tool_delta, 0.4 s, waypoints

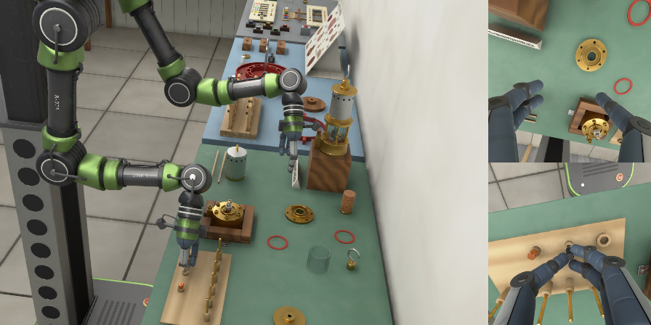R -71 1004 1065, 1 100 3, 17 -3 98, 0, tips 0 -9 145, 12 10 148, -12 5 145. L 203 880 1412, 0 100 0, 10 0 -99, 74, tips 0 46 145, 12 -45 147, -12 -45 146. Base. Camera 1901, 4 54 84, 100 -8 0

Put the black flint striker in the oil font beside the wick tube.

R469502448498486543501t500503498i500494498m500500500 L500500500500500500501t500500500i500500500m500500500
